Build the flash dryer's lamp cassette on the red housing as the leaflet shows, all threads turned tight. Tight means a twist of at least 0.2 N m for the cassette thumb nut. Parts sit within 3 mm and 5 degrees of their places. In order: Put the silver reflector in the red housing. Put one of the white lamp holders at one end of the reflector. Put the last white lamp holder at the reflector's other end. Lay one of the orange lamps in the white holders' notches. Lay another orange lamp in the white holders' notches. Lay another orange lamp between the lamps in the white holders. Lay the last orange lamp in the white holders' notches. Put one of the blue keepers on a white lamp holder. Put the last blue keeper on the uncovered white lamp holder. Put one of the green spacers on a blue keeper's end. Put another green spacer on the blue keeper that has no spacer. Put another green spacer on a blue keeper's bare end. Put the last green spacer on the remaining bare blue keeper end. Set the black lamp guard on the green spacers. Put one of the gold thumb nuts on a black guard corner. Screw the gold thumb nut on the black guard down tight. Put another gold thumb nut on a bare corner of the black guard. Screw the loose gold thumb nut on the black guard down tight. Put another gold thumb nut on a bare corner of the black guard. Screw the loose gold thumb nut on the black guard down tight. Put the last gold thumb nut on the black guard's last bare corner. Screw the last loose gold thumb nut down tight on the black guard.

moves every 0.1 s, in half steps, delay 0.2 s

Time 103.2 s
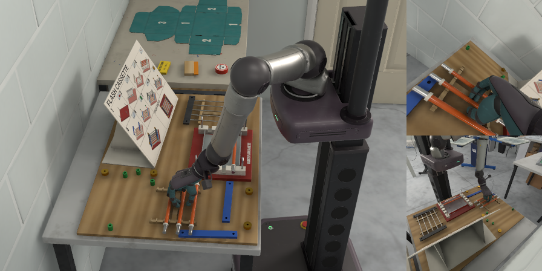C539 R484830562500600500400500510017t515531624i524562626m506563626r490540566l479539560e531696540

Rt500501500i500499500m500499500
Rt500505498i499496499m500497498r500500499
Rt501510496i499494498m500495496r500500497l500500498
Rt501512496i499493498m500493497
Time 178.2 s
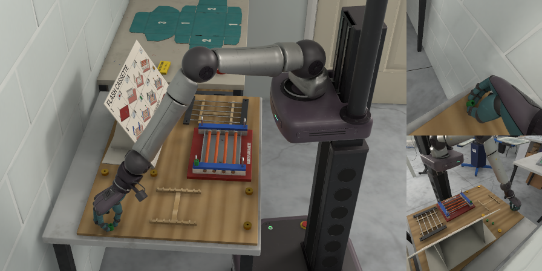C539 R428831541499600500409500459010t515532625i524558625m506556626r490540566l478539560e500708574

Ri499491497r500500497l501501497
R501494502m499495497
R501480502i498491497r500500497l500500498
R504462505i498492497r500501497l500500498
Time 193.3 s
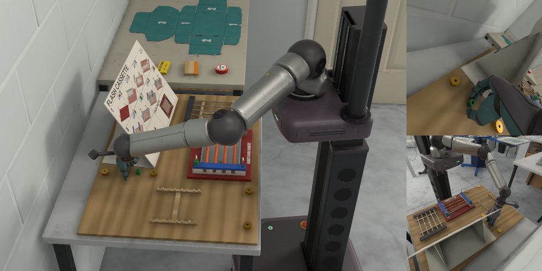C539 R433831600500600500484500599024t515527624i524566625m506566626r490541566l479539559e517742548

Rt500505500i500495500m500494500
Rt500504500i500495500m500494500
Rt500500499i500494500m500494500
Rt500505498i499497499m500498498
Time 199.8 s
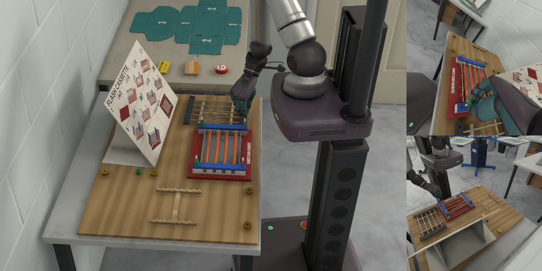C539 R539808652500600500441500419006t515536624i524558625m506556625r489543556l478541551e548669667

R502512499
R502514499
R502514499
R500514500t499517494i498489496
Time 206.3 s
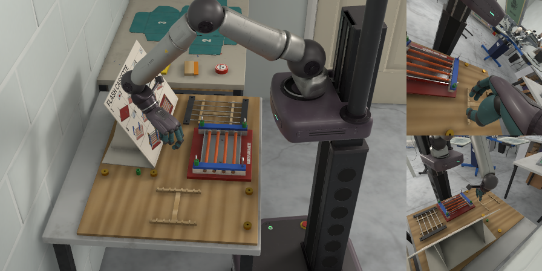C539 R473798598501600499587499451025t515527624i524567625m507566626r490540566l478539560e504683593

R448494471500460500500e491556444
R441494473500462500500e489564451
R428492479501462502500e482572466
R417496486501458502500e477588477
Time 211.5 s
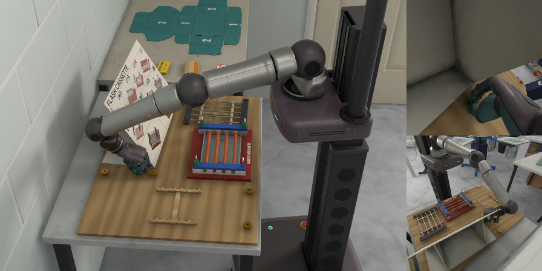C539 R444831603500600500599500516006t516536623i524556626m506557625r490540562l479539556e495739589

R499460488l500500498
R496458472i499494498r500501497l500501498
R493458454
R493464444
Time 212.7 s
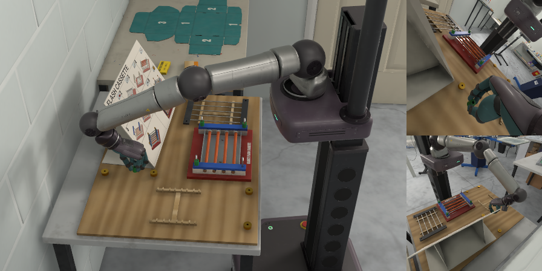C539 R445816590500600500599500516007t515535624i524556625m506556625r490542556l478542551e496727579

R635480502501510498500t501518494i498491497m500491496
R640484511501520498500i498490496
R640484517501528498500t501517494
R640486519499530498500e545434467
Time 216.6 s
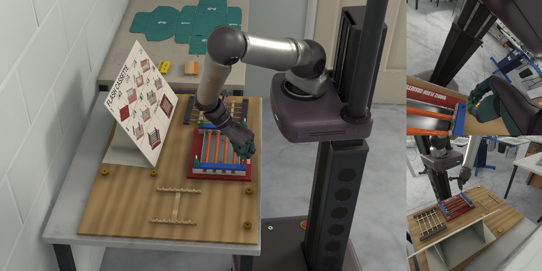C539 R533811598503600498594496465006t515535624i524556626m505556625r489543556l478542551e517686561

R502514501
R502514501
R502514501
R501514502
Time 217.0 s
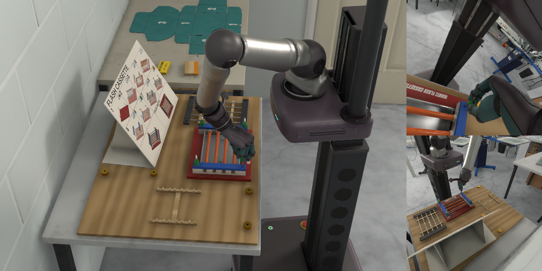C539 R533813598503600498594496465006t515535624i524556626m505556625r489543556l478542551e515688560

R501498502
hold
hold
hold
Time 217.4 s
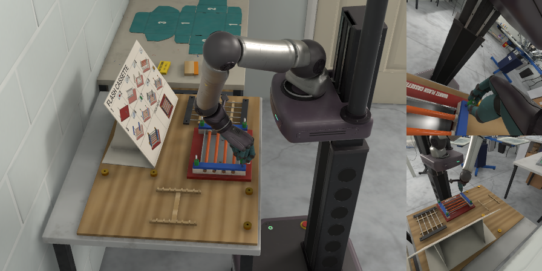C539 R533814598503600498594496465006t515535624i524556626m505556625r489543556l478542551e514690561

hold
hold
R502500501
R505500503498500501500
R507502504496500499500
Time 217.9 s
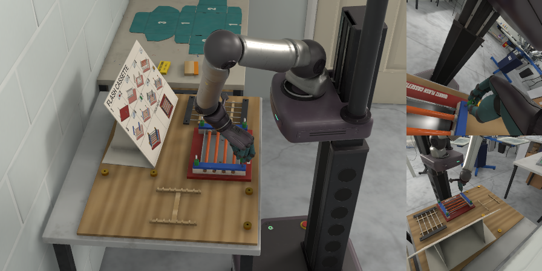C539 R533814598503600498594496465006t515535624i524556626m505556625r489543556l478542551e515689561

hold
hold
R502500501500500500500
R502502499
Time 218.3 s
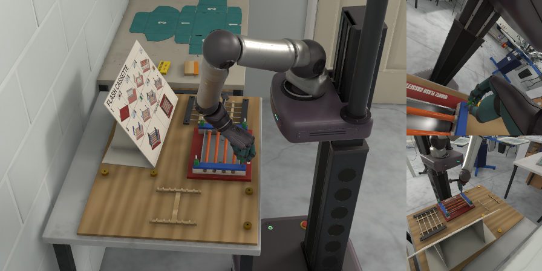C539 R534814598504600497594495465006t514535624i523556626m505556625r489543556l478542551e514689562

R500506500
R501510502
R502512501
R502514501
R502514501
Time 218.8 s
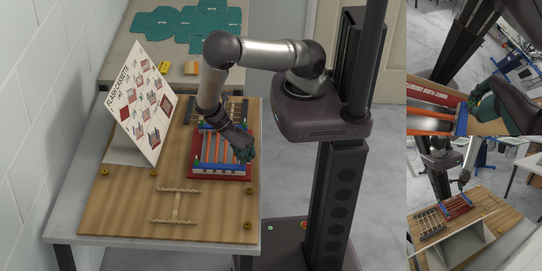C539 R534815598504600497594495465006t514535624i523556626m505556625r489543556l478542551e514690561

R502514501
R502514501
R502514501
R502514501
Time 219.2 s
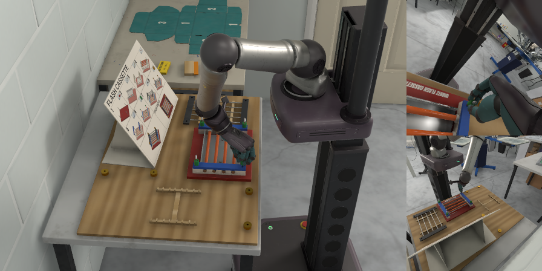C539 R534817598504600497594496465006t514535624i523555625m505556625r489543556l478542551e512692562

R502510501
R501508502
hold
Rt499517494i498491496
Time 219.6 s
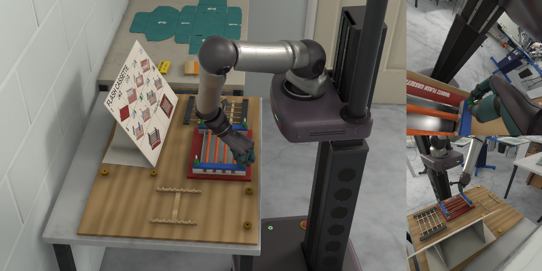C539 R534820598504600497594495465006t514535624i523555625m505556625r489543556l478542551e511694562

hold
hold
Rt500510497i499495498m500495497
Rt501501500i500499500m500499500
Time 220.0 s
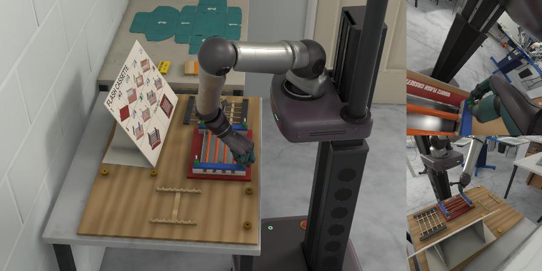C539 R534820598504600497594495465006t514535624i523555625m505556625r489543556l478542551e511694562

Rt501498500i500502500m500502500
Rt500496500i500504500m500504500
Rt500491500i501512500m500510500r500499502l500500501
Rt501479500i499522500m500522500r500499504l501498503
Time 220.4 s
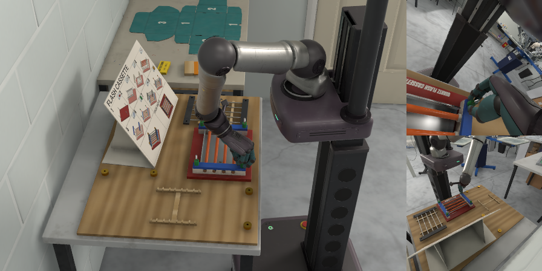C539 R534820598504600497594495465009t514533624i524556625m505557625r489543556l478542551e511694562

Rt501471500i499529500m500526500l501497504
Ri500524500m501524500r500499506l501497504
hold
Rr500499505
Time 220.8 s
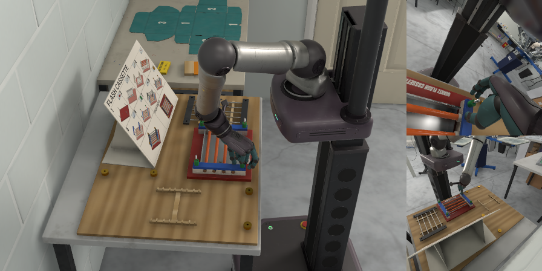C539 R534820598504600497594496465051t515513625i523579626m505578625r490541559l478540554e511695562

Rt500499500r500500502l501500502
Rr500500502
R502490501
R502474501l500501501
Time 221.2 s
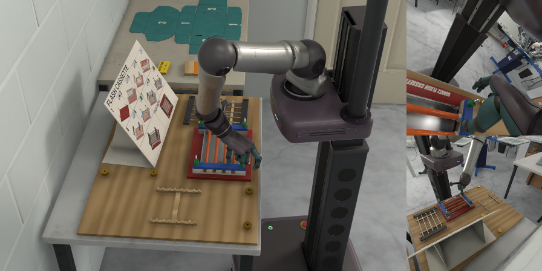C539 R534820598504600497594496465077t515501624i524592626m506592625r490540565l479538557e511695562

R502456506500502500500
R501444512500504500500l500501501
R496448532500512500500
R489468563500526500500
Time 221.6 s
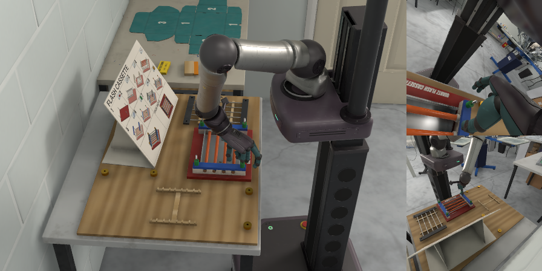C539 R533817598504600497593496465077t515501624i524592626m506592625r490540566l479539559e512691562

R483490590500538500500
R480504607501544502500
R479508612502546501500
R479508612502546501500
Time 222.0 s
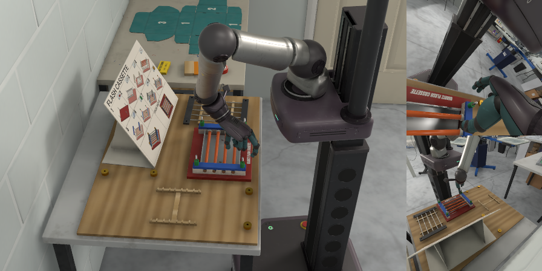C539 R532811606503600497588496454077t515501624i524592626m506592625r490540566l479539559e510688569

R480508614502546501500
R480508614502546501500
R480508614502546501500
R480508614502546501500
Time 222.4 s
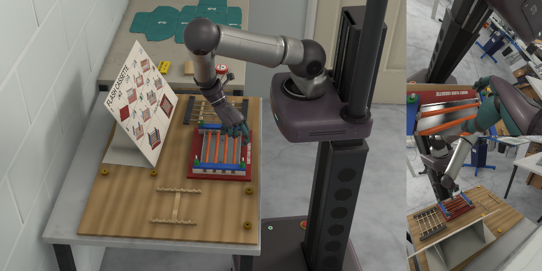C539 R528812625502600497573497432077t515501624i524592626m506592625r490540566l479539559e500693588

R479508612502546501500
R479508612502546501500e493536608
R479508610501546502500e498538606
R479508610502546499500e504538605
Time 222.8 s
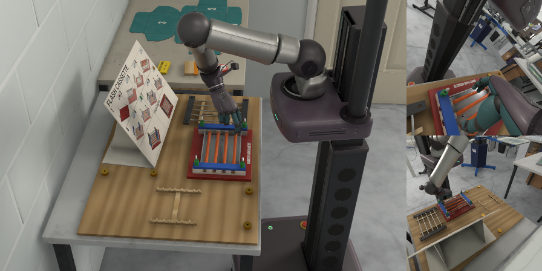C539 R524813644501600498552498415077t515501624i524592626m506592625r490540566l479539559e496699607

R479508605502546499500
R482508598502546499500
R483508590502546501500
R485508581502546501500
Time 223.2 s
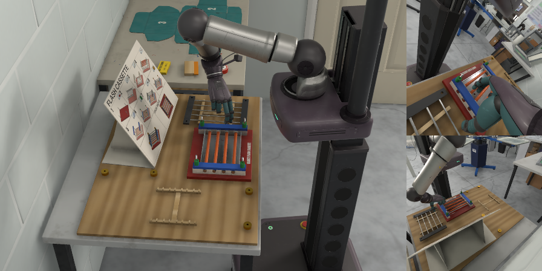C539 R520815662501600498527498404077t515501624i524592626m506592625r490540566l479539559e496705625

R487508574502542501500
R488510570502534501500
R487514564502526501500
R488518555502518499500
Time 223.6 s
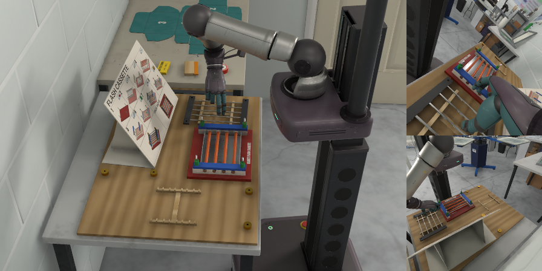C539 R517817676500600499501499400077t515501624i524592626m506592625r490540566l479539559e500709639

R492516540500512500500
R496510522
R500504508
hold
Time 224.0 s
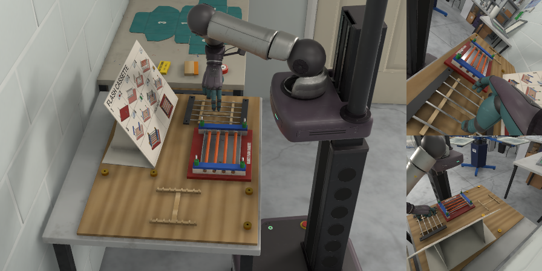C539 R515819686501600500488500401077t515501624i524592626m506592625r490540566l479539559e503713647

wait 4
R503498497
hold
hold
R501498498
hold
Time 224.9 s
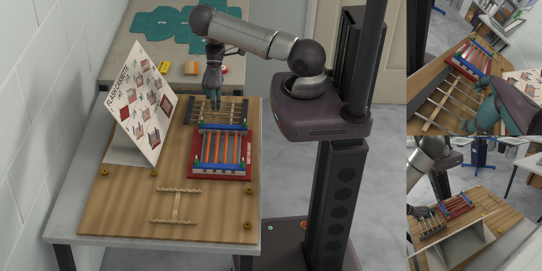C539 R515820687500600500487500401077t515501624i524592626m506592625r490540566l479539559e503714648

hold
R501514498
R499532496502500501500
R499544496
R501548498
R501544498
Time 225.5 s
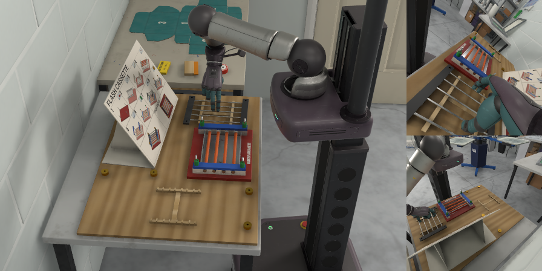C539 R515822687500600500487500401077t515501624i524592626m506592625r490540566l479539559e503715649

R502536499
R502522499
hold
hold
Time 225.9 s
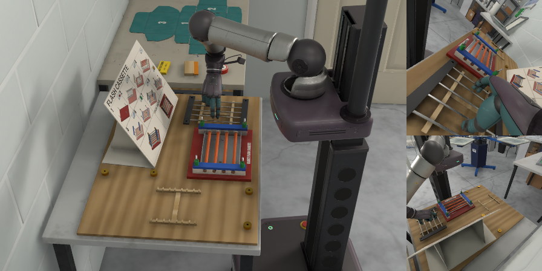C539 R514830687500600501487500401077t515501624i524592626m506592625r490540566l479539559e503720650

R501500498
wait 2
Rt500506500i500496500m500495500
hold
Rt500505500i500496500m500495500
